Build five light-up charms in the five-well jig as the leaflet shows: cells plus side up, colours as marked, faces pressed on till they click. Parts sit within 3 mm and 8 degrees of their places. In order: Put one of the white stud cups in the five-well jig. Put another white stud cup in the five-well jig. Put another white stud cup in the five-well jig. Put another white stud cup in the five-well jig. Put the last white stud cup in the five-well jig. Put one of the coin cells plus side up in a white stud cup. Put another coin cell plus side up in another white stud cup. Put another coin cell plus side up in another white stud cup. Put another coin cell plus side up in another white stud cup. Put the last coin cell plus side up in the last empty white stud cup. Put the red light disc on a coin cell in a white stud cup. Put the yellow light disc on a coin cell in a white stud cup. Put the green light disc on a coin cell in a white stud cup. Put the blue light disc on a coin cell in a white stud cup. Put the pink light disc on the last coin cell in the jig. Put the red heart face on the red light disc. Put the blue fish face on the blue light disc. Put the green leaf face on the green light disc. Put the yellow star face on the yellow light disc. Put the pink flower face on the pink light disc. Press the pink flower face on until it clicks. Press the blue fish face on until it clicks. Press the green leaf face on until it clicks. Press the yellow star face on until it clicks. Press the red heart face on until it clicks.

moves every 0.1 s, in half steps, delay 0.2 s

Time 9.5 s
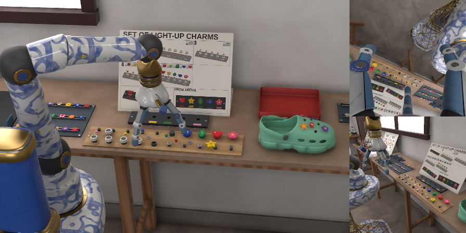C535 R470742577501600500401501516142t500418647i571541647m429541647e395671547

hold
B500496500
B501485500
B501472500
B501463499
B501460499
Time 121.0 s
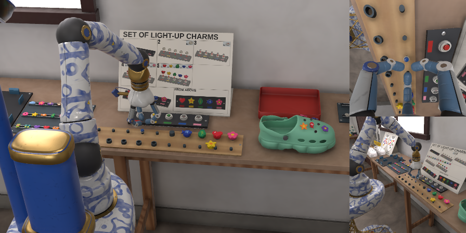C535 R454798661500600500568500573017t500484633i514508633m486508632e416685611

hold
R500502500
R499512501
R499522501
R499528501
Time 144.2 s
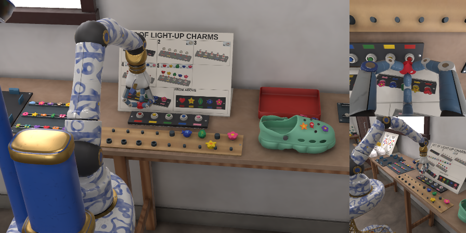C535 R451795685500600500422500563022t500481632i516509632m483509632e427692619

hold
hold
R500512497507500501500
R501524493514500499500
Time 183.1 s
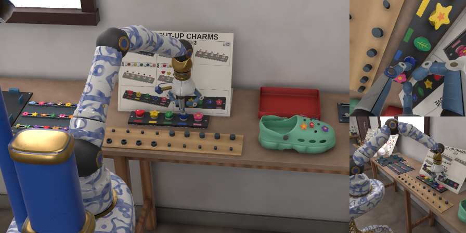C535 R490799677501600501517499598011t500502646i516509608m483510608e441700624

hold
R502514507
R502500510
R491490510t500494504
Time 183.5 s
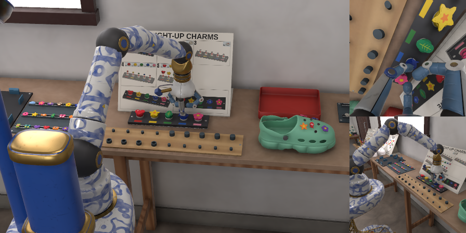C535 R490800676501600501517499598013t500505643i516509608m483510608e441700624

R472484510t500494504
R451484509t500497502
R434492510t500501500
R442500509
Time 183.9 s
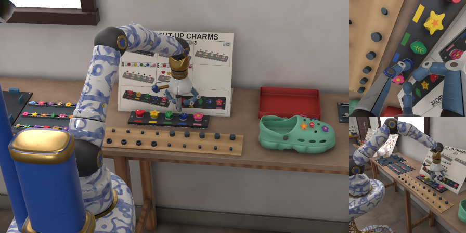C535 R486798679500600501517499598011t500498648i516509608m483510608e439699623

R470506505t500502499
R493514499499498501500
R499518499t500501499
R500520497
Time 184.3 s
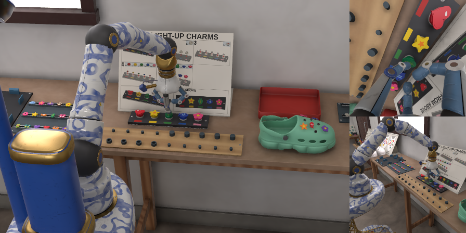C535 R477798680500600501517499598010t500499647i516509608m483510608e433696623

R499526499
R500528500
hold
R502514507
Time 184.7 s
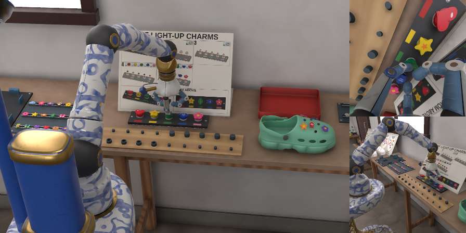C535 R477800679500600500517500599012t500504643i516509608m483510608e434697623

R502500510t500493505
R502490510t500494505
R500482506t500495504
R500482500t500497502
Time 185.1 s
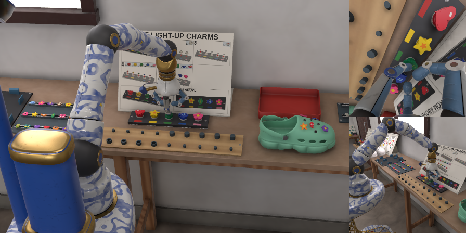C535 R477799680500600500517500599010t500501645i516509608m483510608e434697623

Rt500501499
hold
Rt500502499
hold
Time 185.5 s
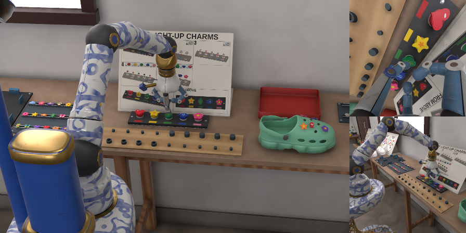C535 R477797680500600500516500599010t500499647i516509608m483510608e434696622

R490500502
R472500507
R451500509499502499500
R435500511
R442502509500500500500
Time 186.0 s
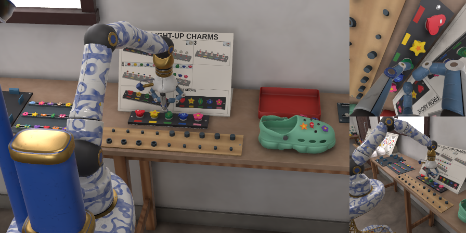C535 R473797681500600500517500599010t500500647i516509608m483510608e432696622

R469508504
R492514500
R499518499
R500520497
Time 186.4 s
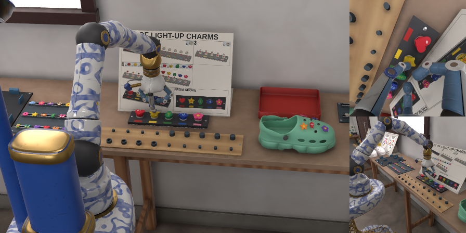C535 R464798682500600500517500599010t500500647i516509608m483510608e427694622

R500524497
R500526500t500497502
Rt500495503
R502514507
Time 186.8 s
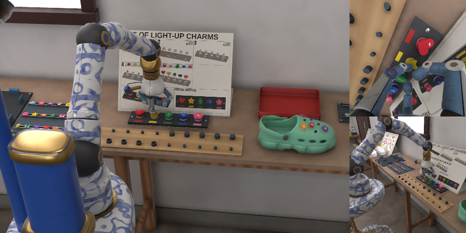C535 R463800681500600500517500599013t500505644i516509608m483510608e427695622

R502500510t500493505
R492490509
R473484508t500494504e477494498
R451484509
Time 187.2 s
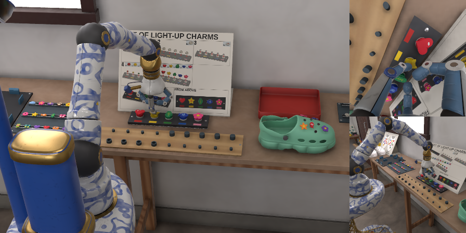C535 R463799682500600500517500599010t500501646i516509608m483510608e427695622

R435490511t500501500
R444500508t500503498
R469508504
R492514500
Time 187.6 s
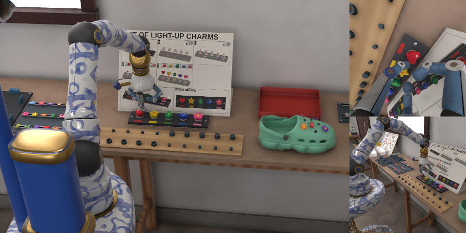C535 R453797684500600500517500599011t500498648i516509608m483510608e421693621

R499518499
R499518499
R499524499t500499501
R500526500
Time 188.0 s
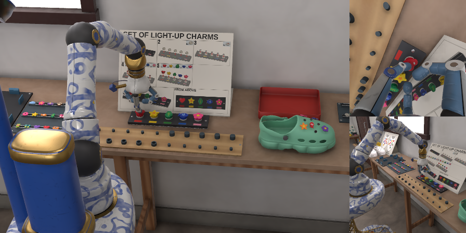C535 R450799684500600500517500599011t500502645i516509608m483510608e420694622

hold
R502514507
R502500510t500493506
R502492510499498499500t500494505
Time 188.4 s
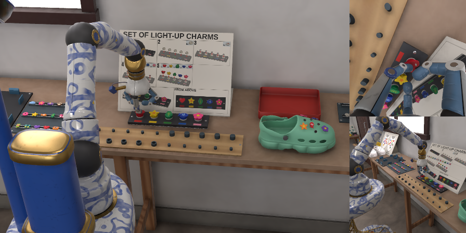C535 R450800683500600501517499599013t500505643i516509608m483510608e420694622

R500490506500494500500t500494504
R500484500500490500500
R501474499500484500500t500499500
R503464500500478500500t500502498
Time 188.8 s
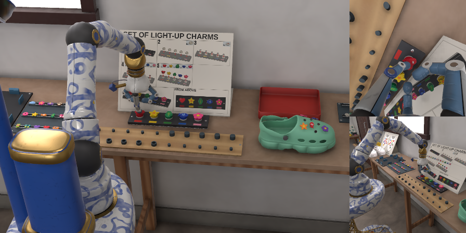C535 R450798684500600500514500599011t500498648i516509608m483510608e420694622

R503454500500472500500t500503498
R506446500500466500500
R510442498499462501500
R518442498499462501500
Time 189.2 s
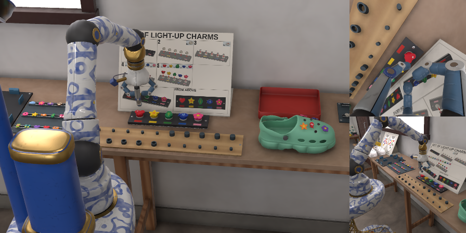C535 R451790684501600500497500600010t500499647i516509608m483510608e421691618

R527446498500462500500
R535458497500462500500
R547472497500462500500
R551488495500464500500
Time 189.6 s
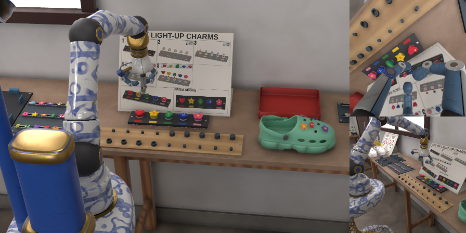C535 R455778684500600500469500595010t500500647i516509608m483510608e424687614

R545498495500470500500
R535504497500478500500
R525504499500486500500
R514502499500492500500
